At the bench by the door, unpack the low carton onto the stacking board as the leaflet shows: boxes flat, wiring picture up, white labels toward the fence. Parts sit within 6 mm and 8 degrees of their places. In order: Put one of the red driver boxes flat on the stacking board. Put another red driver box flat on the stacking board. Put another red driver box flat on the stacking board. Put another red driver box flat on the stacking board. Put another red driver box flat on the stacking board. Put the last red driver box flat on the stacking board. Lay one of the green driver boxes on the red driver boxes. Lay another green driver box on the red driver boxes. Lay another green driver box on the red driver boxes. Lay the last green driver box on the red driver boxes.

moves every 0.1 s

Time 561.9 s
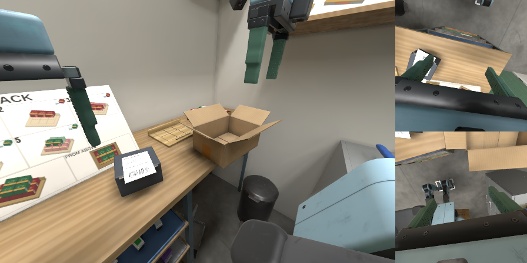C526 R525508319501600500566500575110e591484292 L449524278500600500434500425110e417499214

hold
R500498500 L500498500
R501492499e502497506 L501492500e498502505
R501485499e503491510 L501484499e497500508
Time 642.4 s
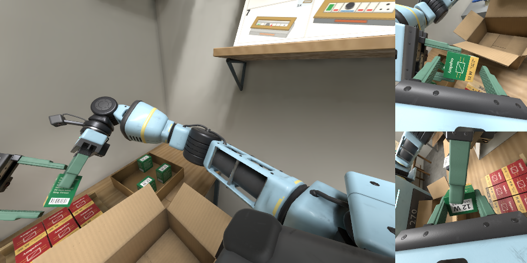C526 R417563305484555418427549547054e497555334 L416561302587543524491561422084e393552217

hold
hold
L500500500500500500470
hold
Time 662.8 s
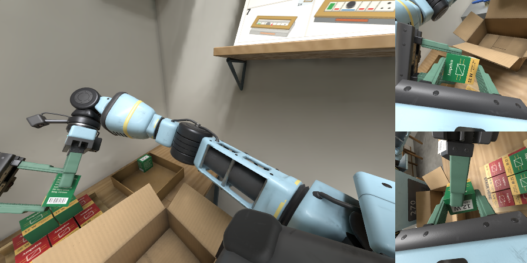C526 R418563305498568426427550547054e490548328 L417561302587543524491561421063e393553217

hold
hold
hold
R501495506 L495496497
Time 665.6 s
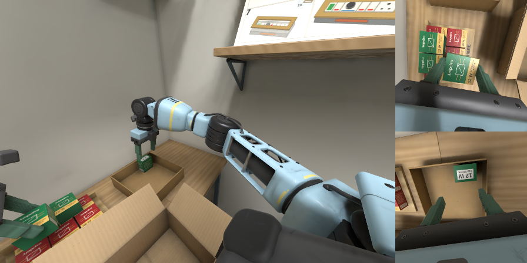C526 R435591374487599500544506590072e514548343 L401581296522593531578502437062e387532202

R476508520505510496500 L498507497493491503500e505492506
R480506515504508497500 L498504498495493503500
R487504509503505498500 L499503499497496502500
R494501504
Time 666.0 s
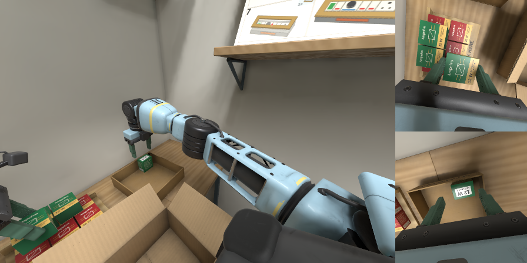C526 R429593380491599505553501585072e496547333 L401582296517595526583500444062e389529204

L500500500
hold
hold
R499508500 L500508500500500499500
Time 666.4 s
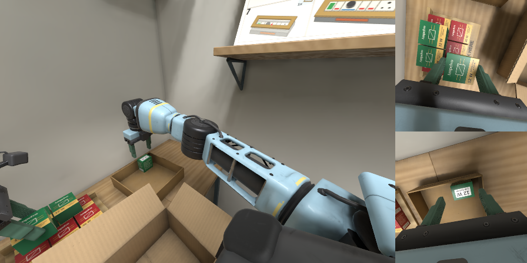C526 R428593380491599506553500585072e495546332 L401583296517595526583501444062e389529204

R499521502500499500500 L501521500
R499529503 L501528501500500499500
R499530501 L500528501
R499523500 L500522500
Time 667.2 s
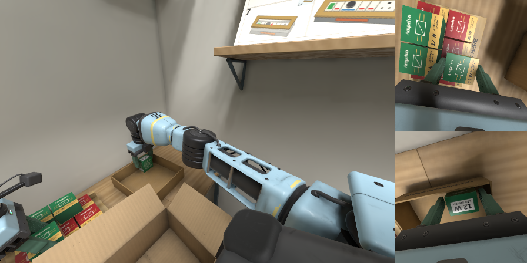C526 R428609381491599506553500585072e495555332 L401597296518595526583499445062e388537205

R500499500500500500474 L500500500500500500510
L500500500500500500507
hold
hold
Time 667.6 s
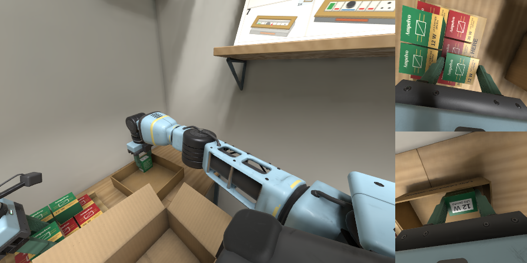C526 R428609381491599506553500585054e495554332 L401597296518595526583499445069e388537205

hold
R500496500 L501498500502500503500
R500490500 L502495502505500507500
R500479500 L502493502507500511500
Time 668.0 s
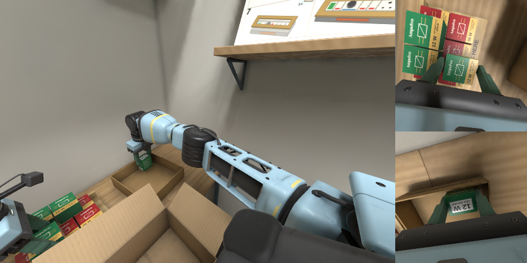C526 R428606381491599506553500585054e495553332 L401596296511595530583508445069e388535204

R500468500500500500490 L500494501508500513500
R502461498 L496495502507500510500
R504460497499499501500 L492497505
R509470495498497502500e521486514 L491500506
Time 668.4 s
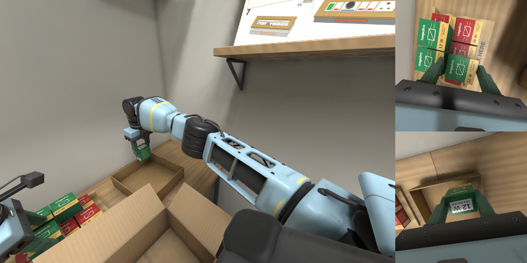C526 R429589380490599505551501586053e496546333 L399594298501593538581521446069e388531202

R515485490497494503500e536494524 L495501504
R520494487497493503500e543503525 L497501502
R523495484496492505500e545507523 L499495501
R529496479494490506500e549509522 L501484499
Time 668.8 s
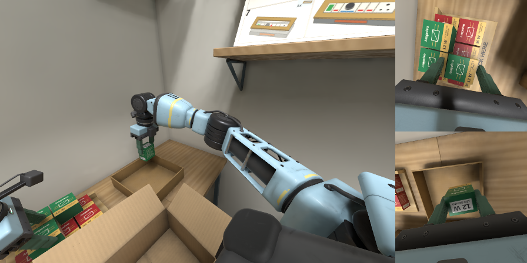C526 R438586374484599499541508591053e513546342 L398593299501593537581521446069e388532202

R534496476493488506500 L503475499501502500515
R536495474493487507500 L505475499504507498500
R531495474493487507500 L504480501506512496500
R525494473493487507500 L503486501507514495500
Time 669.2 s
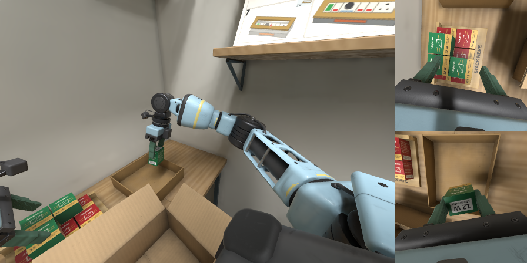C526 R452584363475596486522519596053e534551349 L399583299509590543575522437084e387531199

R517494473493487506500 L503489502508515495500
R509494473492487506500 L503489502509516495500
R501493473492487506500e509503500 L503489502509516495500
R493492473493487507500e500501500 L503489501508516495500
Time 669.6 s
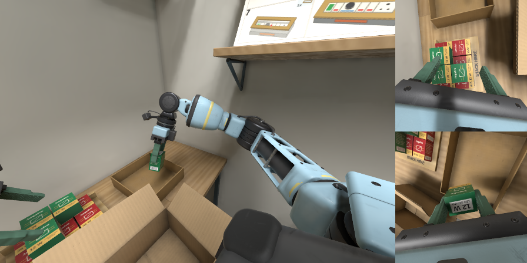C526 R455581351470591471502530595053e542553349 L401578299526583550560526425084e384536195

R486491473493488507500 L503489501508516494500
R480491472492488506500 L503489501508516494500
R477491472492487506500 L503490501508516495500
R476490473493487506500 L503489501509516495500
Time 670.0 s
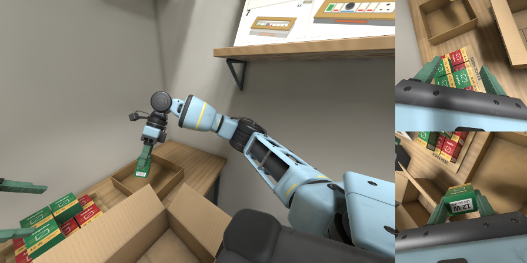C526 R446577339468584456481540590053e536555349 L402574300544574551543532416084e383543195

R477491473493488506500 L504489500508515495500
R477490472492488507500 L504489500508515495500
R477490473492488507500e476500495 L504488500508516495500
R477490473493488507500e474500493 L503489500508516495500e503506512
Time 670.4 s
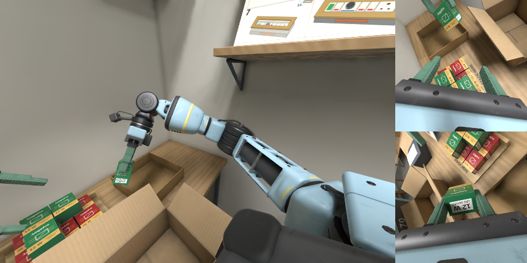C526 R436572328470575441461547579053e525556347 L404568299561564547525540412084e384548198

R477490473493488507500e472501492 L503489499508516495500
R478490473493488506500e471503490 L503488499508516495500
R478490473493488506500e470503488 L503489499508516494500
R478490473492488507500e469502487 L503488499508515494500
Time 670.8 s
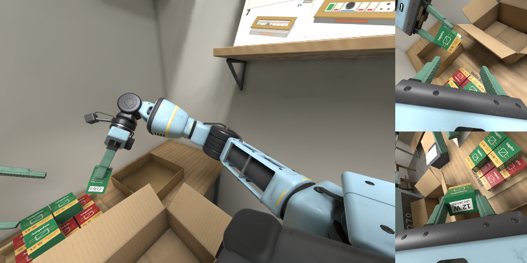C526 R428568317475567430445549567053e513557342 L405564299574555539510549413084e386550205

R478490474493488507500 L503488499508515495500
R479490474493488506500 L503489499508516495500
R482491477494490505500 L502490499507514496500
R487494484496493504500 L501493499505510497500
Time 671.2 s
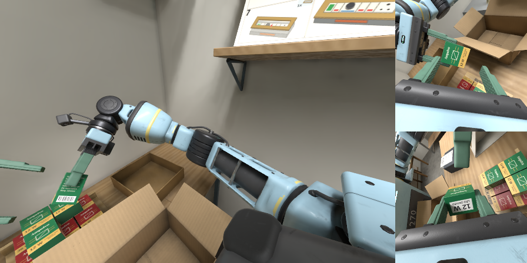C526 R418564306482556419429550550053e500557335 L406559298586544526494559420084e392550215

R493496491497496502500 L501495499504507498500
R497498496499498501500 L501498499
hold
hold
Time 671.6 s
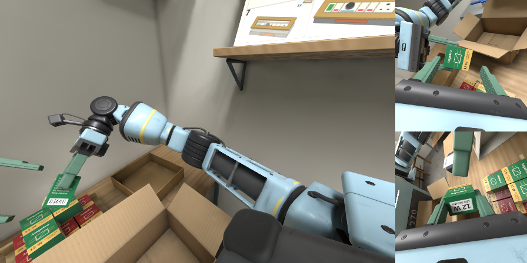C526 R417563304484555418427549547053e496557333 L406558298588542523491562422084e393550218

L500500500
L504501502
L512502506
L519504509500499501500
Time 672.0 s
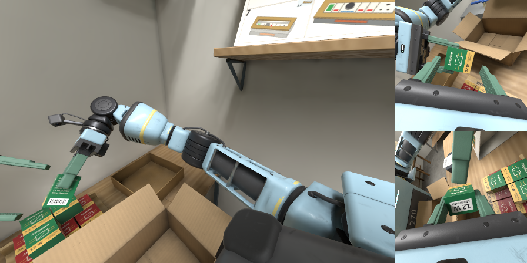C526 R417563304484555418427549547053e497557333 L410559300587543523491561422084e393550218

L521506508
L517506505
L511505503
L506503502
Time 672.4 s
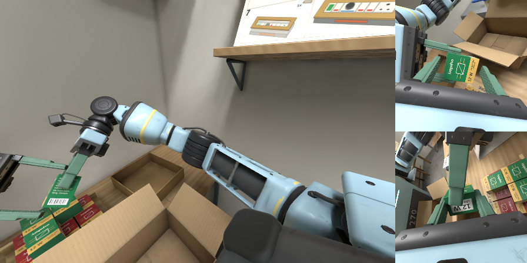C526 R417563304484555418427549547053e497557333 L416561302587543524491561422084e393553217

hold
hold
L500500500500500500470
hold
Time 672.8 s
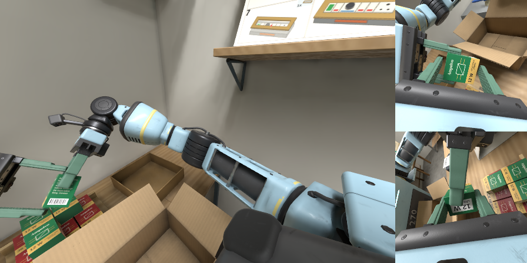C526 R417563304484555418427549547053e497557333 L416561302587543524491561421068e393553217

hold
hold
R500500499500500500518
hold
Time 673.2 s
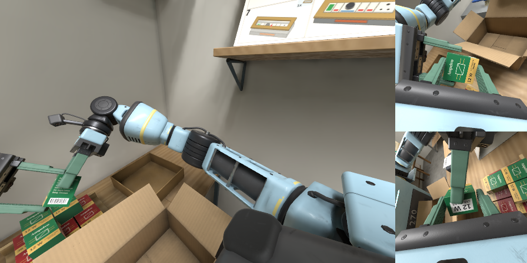C526 R417563304484555418427549547070e497557333 L416561302587543524491561421062e393553217

hold
L501500500500500500490
R500500501 L500499500
R501496506 L493494496
R502491512 L485487491499499500500
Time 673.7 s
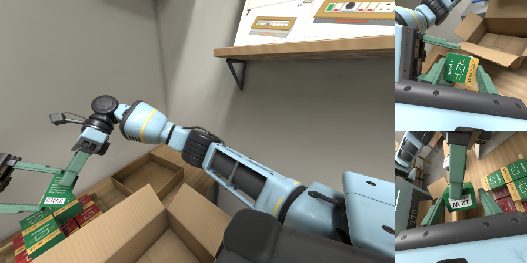C526 R417562306484555418427549547071e496556333 L414559301587543524491561421062e393553217

R506488519 L484489492496495501500
R510487526 L489498497493491502500
R517490530 L495505502491488503500
R523496531 L498509505490486504500
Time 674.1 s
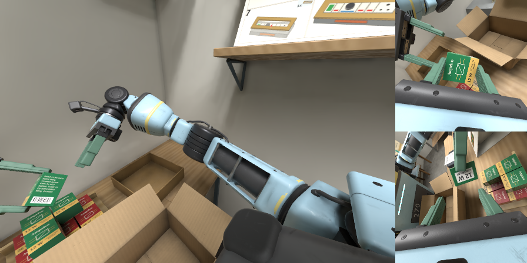C526 R421558316484555418427549547071e498552334 L410559300582548530499553415062e390550213

R525499530e517496512 L500511505490485505500
R525499530 L500511505490485505500e493491486
R524499529 L499511505490485504500
R522499526 L499511505489485504500
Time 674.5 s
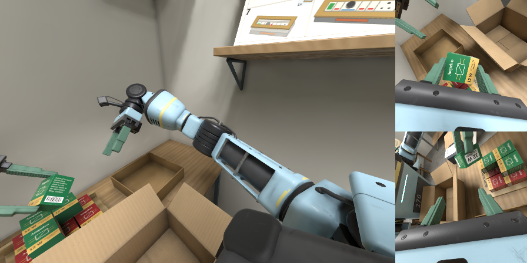C526 R433557330484555418427549548071e505551339 L410564302570560539518538409062e387547207

R517499520 L499512504489485504500
R511500513 L499511504490486504500
R505500506 L498511504490486504500
L498511504489485504500
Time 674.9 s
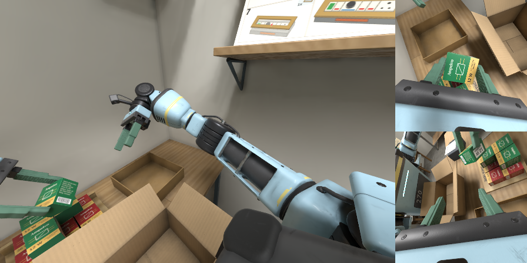C526 R437557335484555418427549547071e508550340 L410569304557570543536525410062e387543205

L499511504489485504500
L499510503489486505500
L499511503490486505500
L499511503490486504500
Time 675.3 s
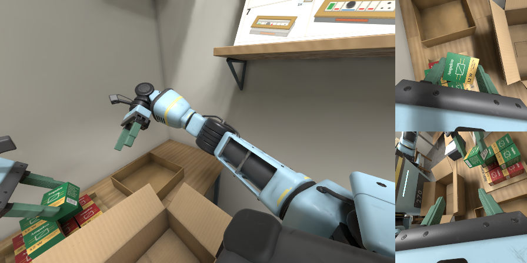C526 R437557335484555418427549547071e508550340 L409574306543580541554514417062e388538206

L499511503489485504500
L499510503489485504500
L500510503489486505500
L499511502489486505500
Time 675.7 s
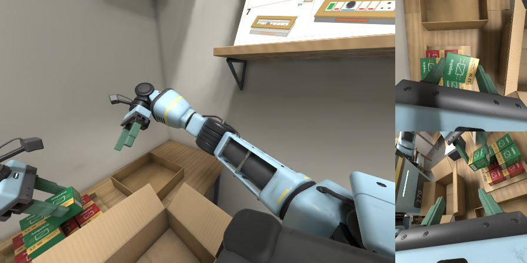C526 R437557335484555418427549547071e508550340 L409578307529589535570505429062e391533210

L499510502490485504500
L499510502490486504500e512488514
L499508501492489504500
L500505501494492502500
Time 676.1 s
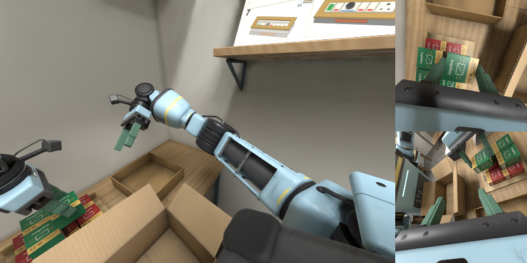C526 R437557335484555418427549547071e507550340 L409582308518594527582501443062e395529215

L499503500497496501500
R500500500
hold
L501500500500500500500
hold
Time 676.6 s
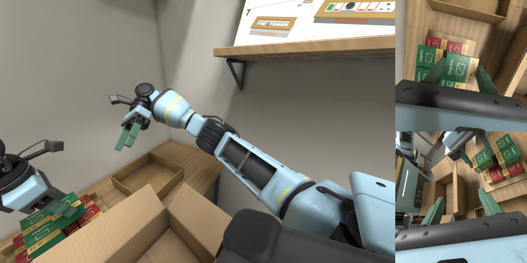C526 R437557335484555418427549547071e508550340 L408583308517595526583500445062e396528216

hold
L500510500
L501522500
L501529500
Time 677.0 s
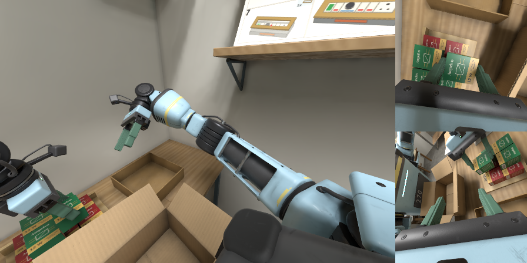C526 R437557335484555418427549547071e508550340 L409588308517595526583500445062e396530217

L500527500
L500520500
L500512500500500500510
L500505500500500500507
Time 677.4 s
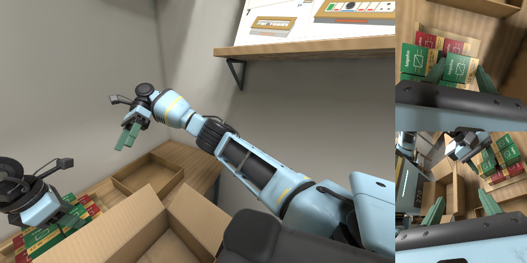C526 R437557335484555418427549547071e508550340 L409596308517595526583500445062e395535217

L500502500
hold
L500500500
L501498501502500504500
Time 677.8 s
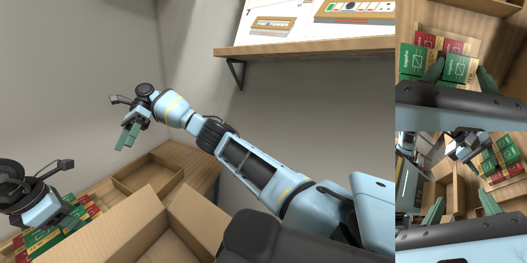C526 R437557335484555418427549547071e508550340 L409597308517595526583500445069e395535217

L502495502505500508500
L501493502508500511500
L500493501509500513500e502478492
L496495503506501509500
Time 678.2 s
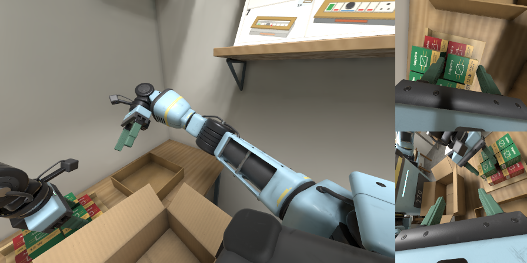C526 R437557335484555418427549547071e508550340 L409594309501593537582520446069e395528215

L492498506
L491501506
L494500504
L498492501
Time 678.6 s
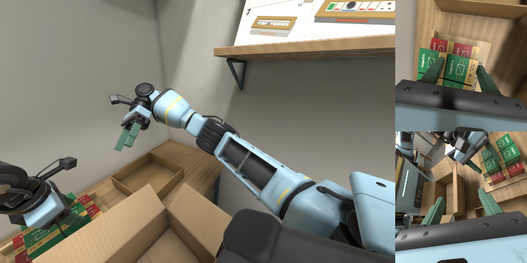C526 R437557335484555418427549547071e508550340 L406594311501593537581521446069e396528215

L501482499
L502472497498499498500
L503464496496499494500
L502461495494500491500
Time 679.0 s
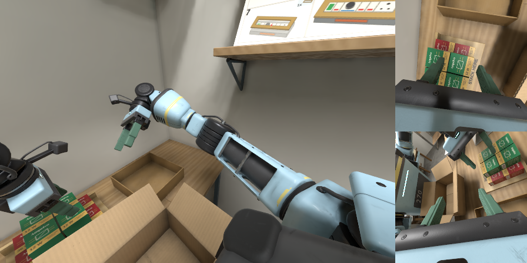C526 R437557335484555418427549547071e508550340 L407581309506594534583514446069e396525214

L500464495493500489500
L500473496494500491500
L500482497495500494500
L500490499497500497500
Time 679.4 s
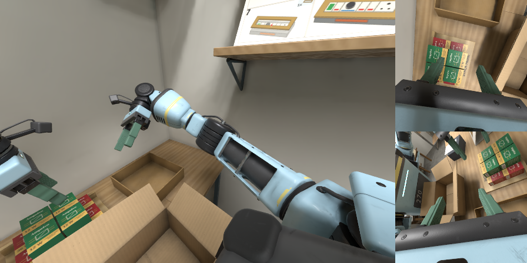C526 R437557335484555418427549547071e508550340 L407570308517595526583500445069e398523216

hold
hold
hold
hold
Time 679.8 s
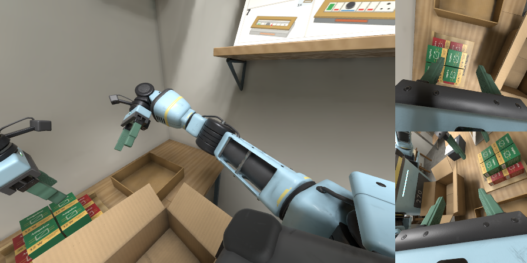C526 R437557335484555418427549547071e508550340 L407570308517595525583500445069e399523217

hold
hold
hold
hold
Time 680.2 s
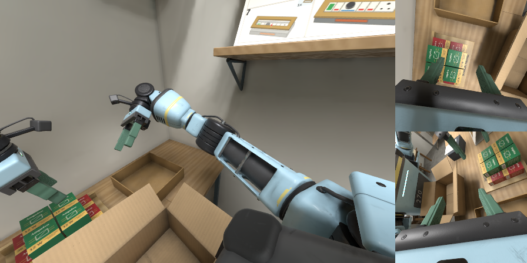C526 R437557335484555418427549547071e508550340 L407570308517595525583500445069e399523217

done
